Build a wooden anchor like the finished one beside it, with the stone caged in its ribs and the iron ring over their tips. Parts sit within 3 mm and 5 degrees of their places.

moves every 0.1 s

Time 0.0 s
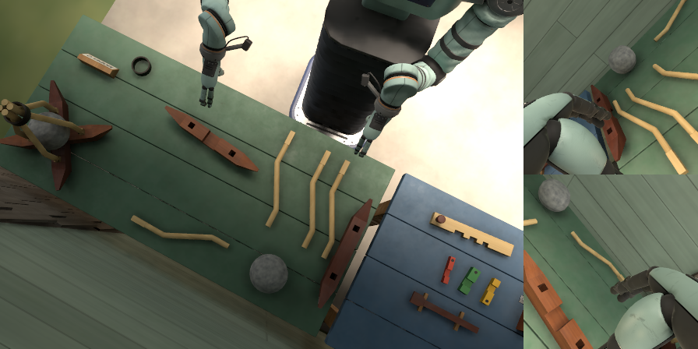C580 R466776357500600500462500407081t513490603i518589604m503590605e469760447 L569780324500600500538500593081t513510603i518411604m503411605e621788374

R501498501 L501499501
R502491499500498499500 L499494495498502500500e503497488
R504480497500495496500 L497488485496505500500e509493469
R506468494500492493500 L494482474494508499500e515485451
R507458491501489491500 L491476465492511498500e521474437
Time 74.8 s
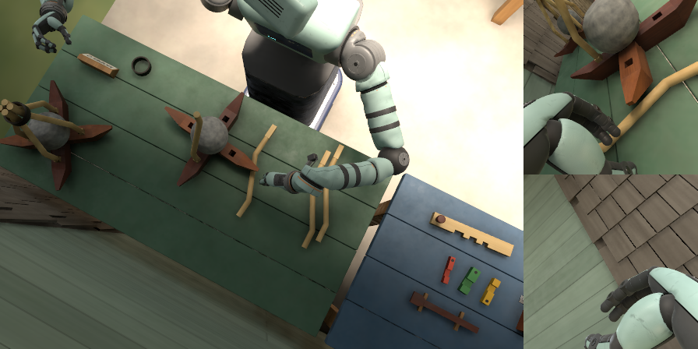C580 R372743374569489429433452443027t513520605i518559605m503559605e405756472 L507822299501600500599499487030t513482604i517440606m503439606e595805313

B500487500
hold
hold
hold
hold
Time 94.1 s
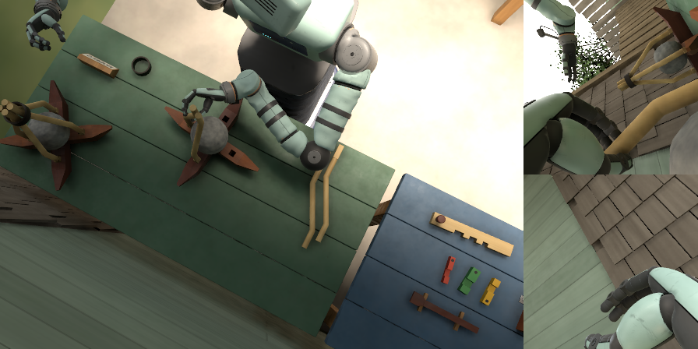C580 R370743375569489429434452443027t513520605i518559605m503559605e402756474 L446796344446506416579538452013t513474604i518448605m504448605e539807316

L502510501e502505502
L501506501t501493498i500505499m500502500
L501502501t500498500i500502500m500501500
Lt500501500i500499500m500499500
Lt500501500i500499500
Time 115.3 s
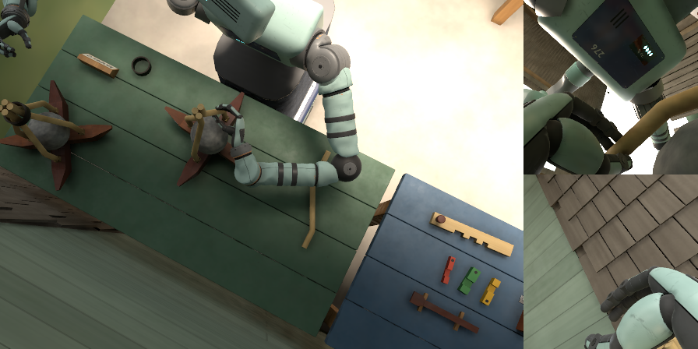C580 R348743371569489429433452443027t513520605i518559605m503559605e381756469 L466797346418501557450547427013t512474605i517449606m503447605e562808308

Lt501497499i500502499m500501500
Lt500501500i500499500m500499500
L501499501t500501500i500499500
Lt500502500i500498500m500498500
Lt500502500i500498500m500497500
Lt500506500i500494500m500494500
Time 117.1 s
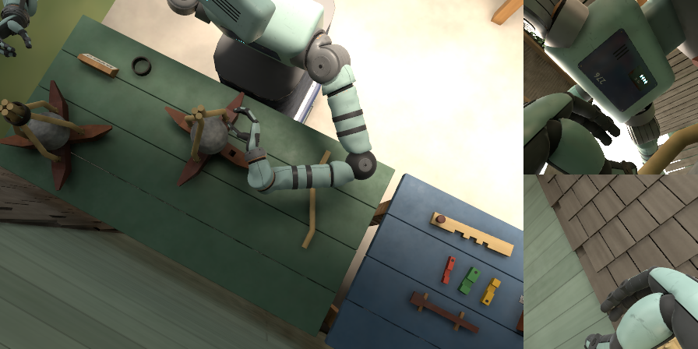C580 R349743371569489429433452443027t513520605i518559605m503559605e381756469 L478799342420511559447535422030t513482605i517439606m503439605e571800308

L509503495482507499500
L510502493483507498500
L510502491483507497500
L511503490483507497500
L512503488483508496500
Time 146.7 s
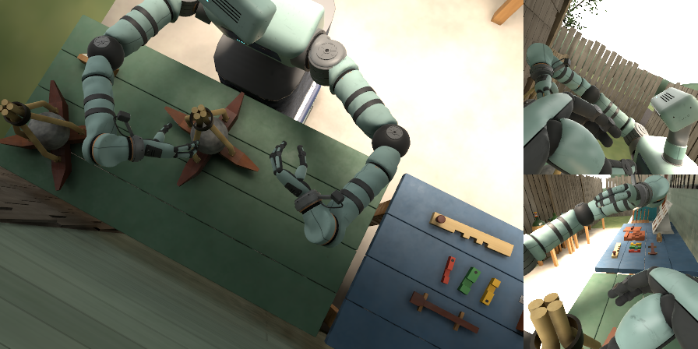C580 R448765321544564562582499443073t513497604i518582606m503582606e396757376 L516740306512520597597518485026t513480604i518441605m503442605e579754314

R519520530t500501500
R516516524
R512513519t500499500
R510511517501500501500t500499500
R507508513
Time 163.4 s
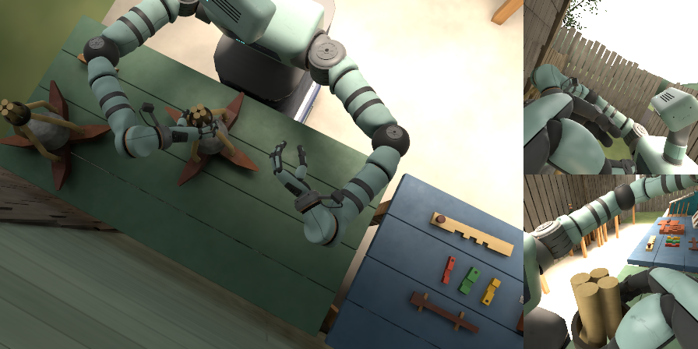C580 R457775335530564571592500460072t513497604i518581606m503582605e392762377 L516740306512520597597518485026t513480604i518441605m503442605e579754314

Rt500505500
Rt500505500i500496500m500495500
Rt500505500i500496500m500495500
Rt500505500i500496500m500495500
Rt499500500i500496500m500500499
Rt500504500i500499500m500499500
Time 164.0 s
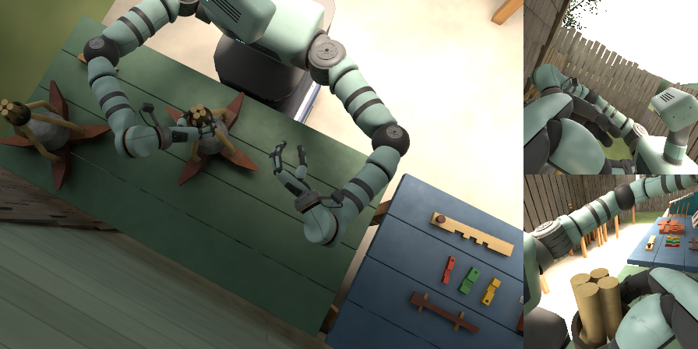C580 R457775335530564571592500460060t513503604i518575605m503575605e392762377 L516740306512520597597518485026t513480604i518441605m503442605e579754314

Rt500511500i500495500m500497499
Rt501518499i500492500m500494500
Rt501518499i500490500
Rt501518499i500489500m500492500
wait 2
R500495502
R500492502
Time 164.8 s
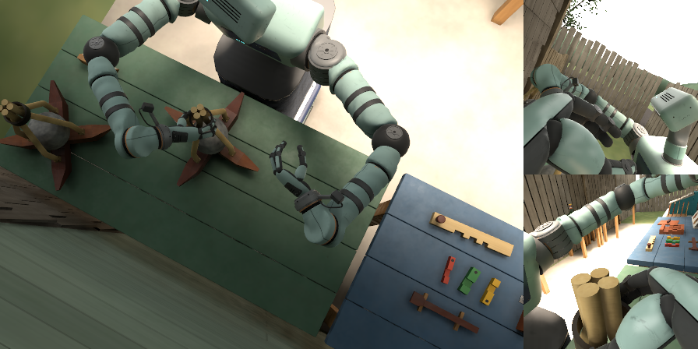C580 R457775335530564571592500460057t513505604i518574606m503575605e392762377 L516740306512520597597518485026t513480604i518441605m503442605e579754314

hold
hold
R500499502
R500501502
R499502502
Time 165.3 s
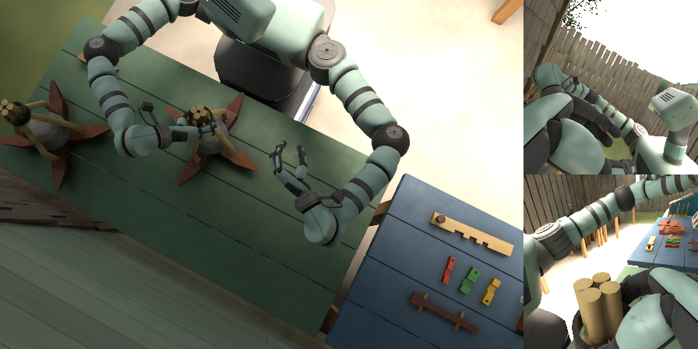C580 R457774335530564571592500460057t513505604i518574606m503575605e392762377 L516740306512520597597518485026t513480604i518441605m503442605e579754314

R499502502
R500502502
R500501502
hold
R500500502
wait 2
Rt501515499i499492500m501494499
Rt500510500i499494500m500496500
Rt500503500i500498500m500499500
Rt500499500i500501500m499500500
Rt500499500i500501500m500501500
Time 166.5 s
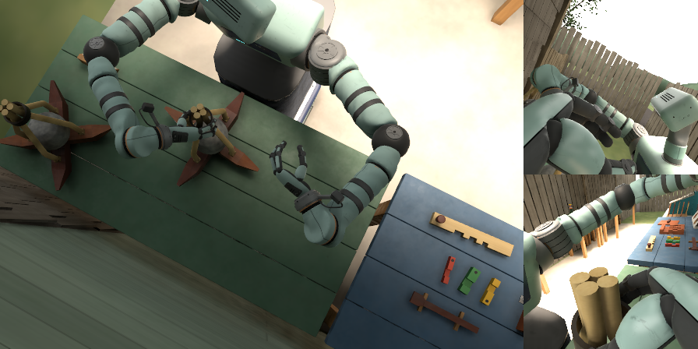C580 R457775335530564571592500460059t513504604i518574605m504575605e392762377 L516740306512520597597518485026t513480604i518441605m503442605e579754314

Rt500499500i500502500m500502500
Rt500498500i500503500m500503500
Rt500495500i500505500m500505500
Rt499496500m500504500
Rm500502500
hold
R499498501t500497500i499503500m500503500
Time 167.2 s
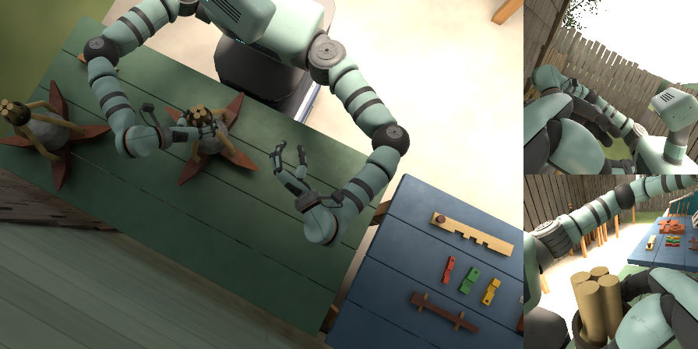C580 R457775335530564571592500460070t513498604i518580605m503581605e392762377 L516740306512520597597518485026t513480604i518441605m503442605e579754314

R495493494500503500500t500495500i499505500m500505500
R491487487500505501500
R488484484500506500500
R486482482500508500500
R481479480500511500500
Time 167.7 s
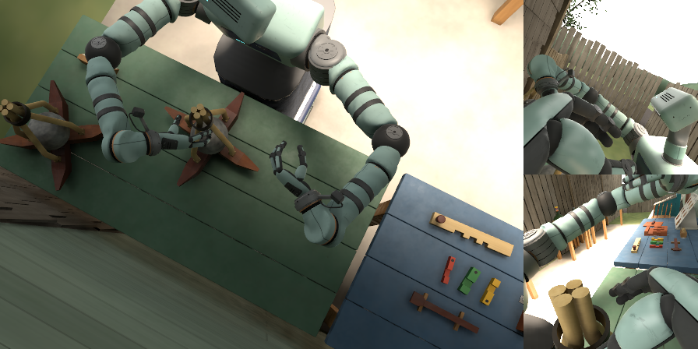C580 R453770328536564568588501453080t513493604i517586605m503585605e395759376 L516740306512520597597518485026t513480604i518441605m503442605e579754314

R477477479500512500500
R479480482500510500500
R485485488500507500500
R492491495500504500500
hold
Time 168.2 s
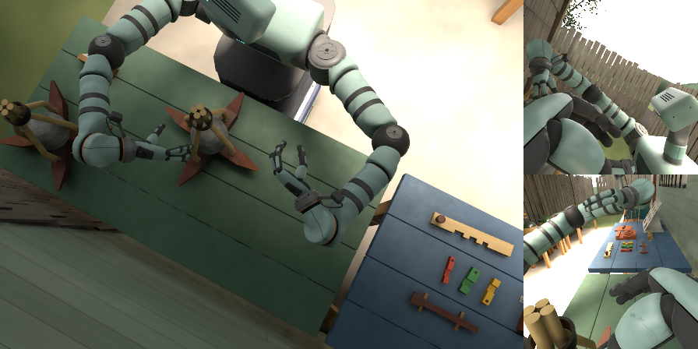C580 R443760317547563561578501438080t513493604i517586605m503585605e399754374 L516740306512520597597518485026t513480604i518441605m503442605e579754314

R500499502
hold
hold
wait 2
R508506510499496500500t500504500i500497500m500496500
R516513518499492500500
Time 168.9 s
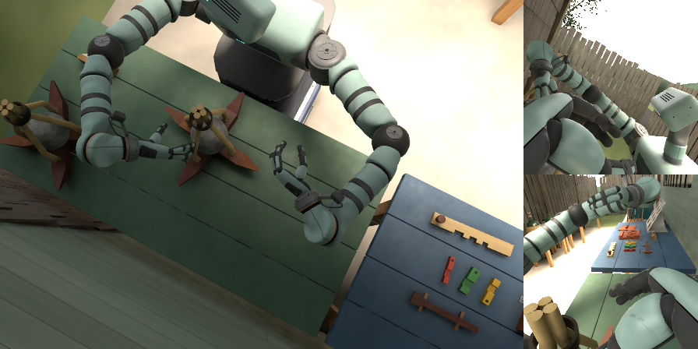C580 R445762319546564562580501440079t513494604i517585606m503585605e398755375 L516740306512520597597518485026t513480604i518441605m503442605e579754314

R521518524500490500500i500497500
R523521526500489500500t500504501m500499500
R519518524500490500500t500501500
R514514521500492500500
R511511519500493499500t500499500
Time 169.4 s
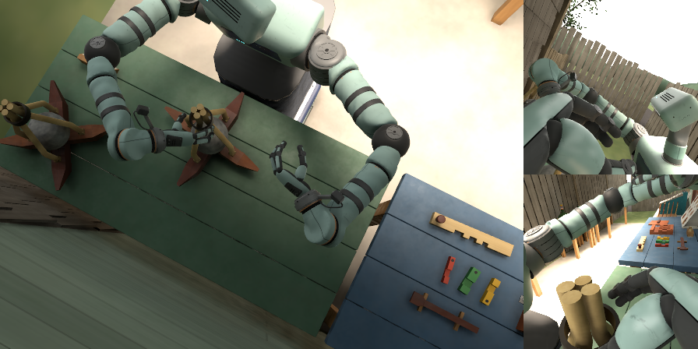C580 R456773332533564569590501457071t513498605i517582606m503582605e393760377 L516740306512520597597518485026t513480604i518441605m503442605e579754314

R508509516499495499500t500499500
R504505510499497500500
R501501505500499500500
hold
Rt500502500i500499500m500498500
Rt500504500i500496500m500495500
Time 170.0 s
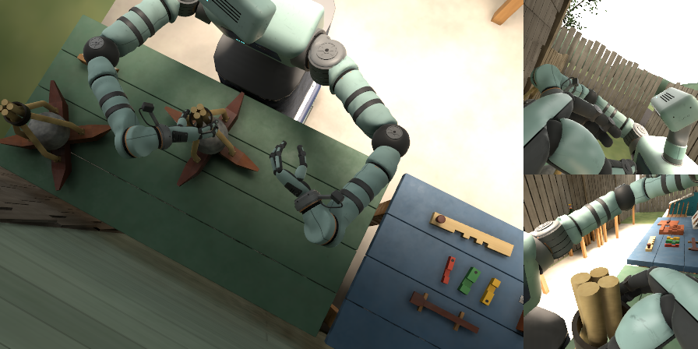C580 R457775335530564570592500460070t513498605i517581606m503581605e392762377 L516740306512520597597518485026t513480604i518441605m503442605e579754314

hold
Rt500503500i500497500m500495500
Rt500503500i500497500m500495500
Rt500503500i500497500m500495500
Rt500503500i500497500m500500499
Rt500498500i500497500m500501500
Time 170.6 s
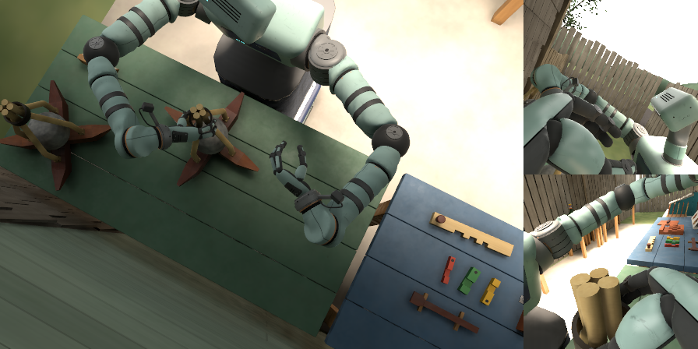C580 R457775335530564570592500460060t513502605i517575606m503575605e392762377 L516740306512520597597518485026t513480604i518441605m503442605e579754314

Ri500497500
Rt500503500i500499500m500498500
Rt500511500i500495500m500495500
Rt501518499i500492500m500493499
Ri500490500
Rt501517499i500489500m500492499
Rt500516499
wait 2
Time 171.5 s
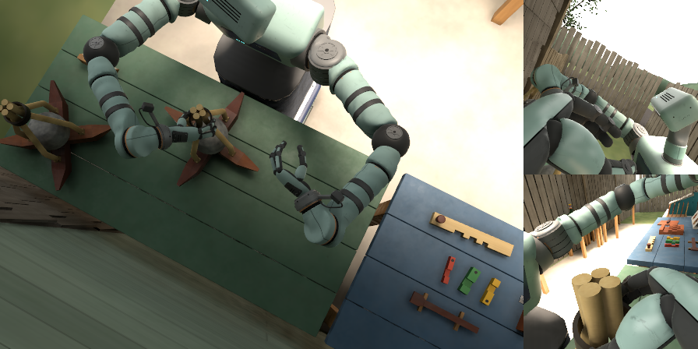C580 R457775335530564570592500460057t513504605i518573606m503574605e392762377 L516740306512520597597518485026t513480604i518441605m503442605e579754314

R500495502500501500500
R500492502500503500500
R499494503500507500500
R499497503500511500500
R499499503501511500500
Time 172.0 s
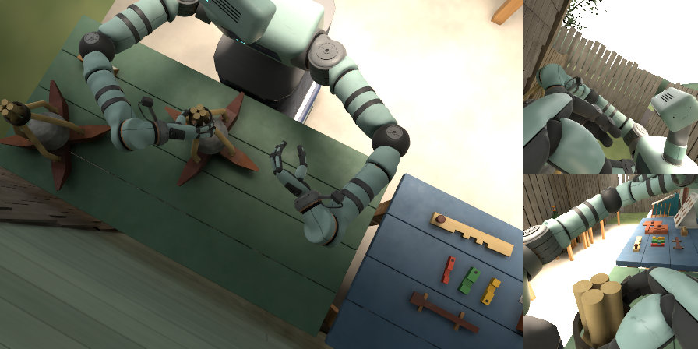C580 R457774335539564566586501449057t512504605i518573606m503574605e389762381 L516740306512520597597518485026t513480604i518441605m503442605e579754314

R499501503501510500500
R500502502500506500500
R500502502
R500502502
R500501502
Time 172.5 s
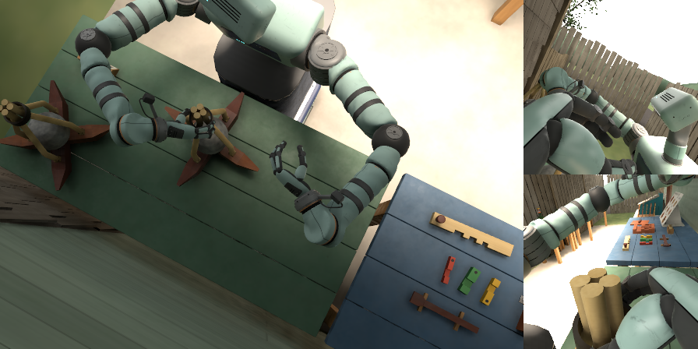C580 R457775335543564564582501443057t512504605i518573606m503574605e386763384 L516740306512520597597518485026t513480604i518441605m503442605e579754314

hold
hold
R500496501499499500500
R500493501498497500500t502517499
R501493502497493501500
R501496502496490501500
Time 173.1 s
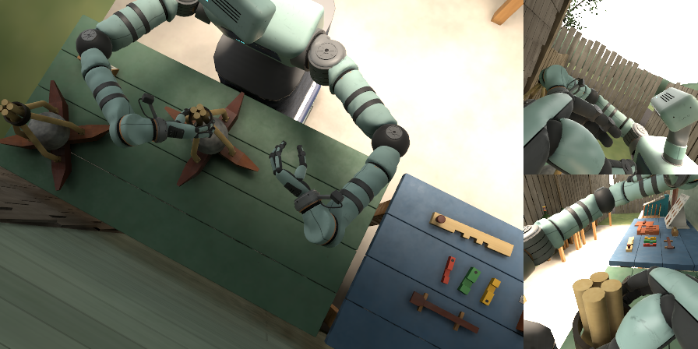C580 R457774335539566564585500448057t513504605i518573606m503574605e387762382 L516740306512520597597518485026t513480604i518441605m503442605e579754314

R502498502495489501500
R501499502495490501500
R501501502497494500500
R500502502499498500500
R499502502
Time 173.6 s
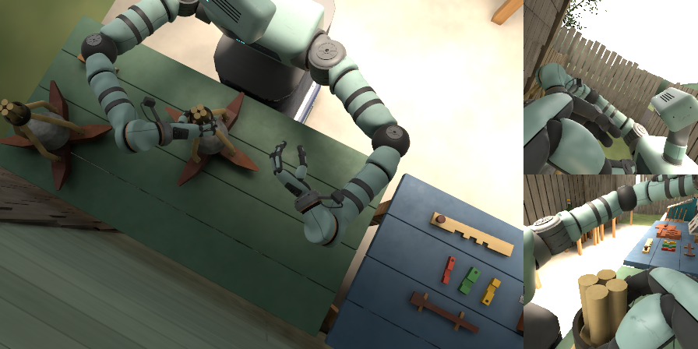C580 R458775335530570565592498460057t513504605i518573606m503574605e391761379 L516740306512520597597518485026t513480604i518441605m503442605e579754314

R500501501
R500500501
hold
Rt499517499m501493499
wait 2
R500499502500502500500
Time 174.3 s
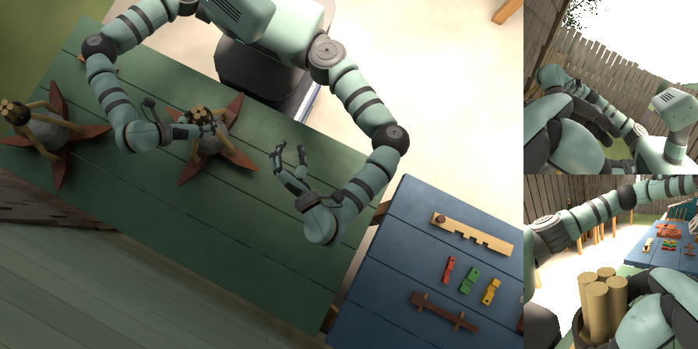C580 R458775335530570565592498460057t514504605i518573606m504574605e391761379 L516740306512520597597518485026t513480604i518441605m503442605e579754314

R500499502499504500500
R499499502499505501500
R499499502499506501500
R499499501499506500500
R500499501499505500500
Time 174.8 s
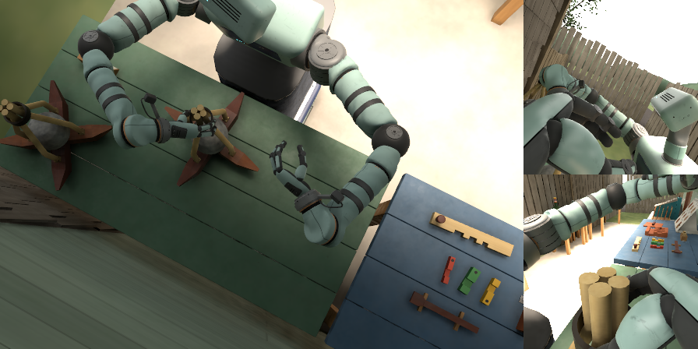C580 R458775335535571561588498452057t513504605i518573606m504574605e388762381 L516740306512520597597518485026t513480604i518441605m503442605e579754314

hold
R500499502500501500500
hold
hold
R499499502500503500500
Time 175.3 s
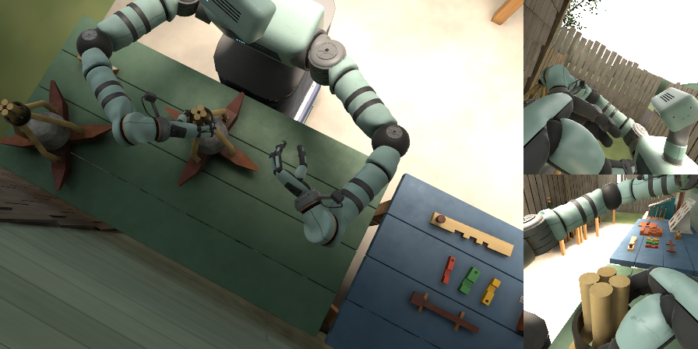C580 R458775335536571560586498450057t513504605i518573606m504574605e387762382 L516740306512520597597518485026t513480604i518441605m503442605e579754314

R499499502500506500500
R499499502500507500500
R499499502500507500500
R499499502500507500500
R499499502499507500500
